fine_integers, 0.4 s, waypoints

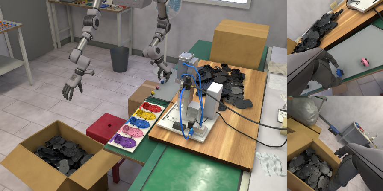R 641 -76 51, -1 -11 -99, 100 -9 0, 96, tips 15 -12 123, 26 105 124, 5 106 125, -16 106 122, -40 102 103. L 166 346 46, 0 -15 -99, 20 -97 14, 18, tips 15 -24 125, 22 -69 126, 5 -44 74, -11 -40 66, -27 -38 59. Base. Camera 1741 941 963, -76 -36 -53, -44 90 2
64100,-7649,5093,22638,20667,-1168,9600,1502,-1206,12306,2592,10543,12444,500,10634,12532,-1610,10619,12174,-3972,10202,10318,16621,34647,4552,29806,3041,-254,1786,1502,-2354,12482,2245,-6919,12590,500,-4362,7409,-1131,-4013,6584,-2703,-3751,5924,0,0,0

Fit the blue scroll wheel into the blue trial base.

64090,-7654,5092,22655,20713,-1110,9600,1499,-1201,12307,2591,10539,12445,500,10631,12533,-1610,10615,12175,-3972,10200,10320,16624,34647,3352,29791,3228,-225,1728,1418,-2326,12392,2228,-6914,12591,500,-4363,7420,-1147,-3989,6567,-2712,-3767,5912,-16,4,0
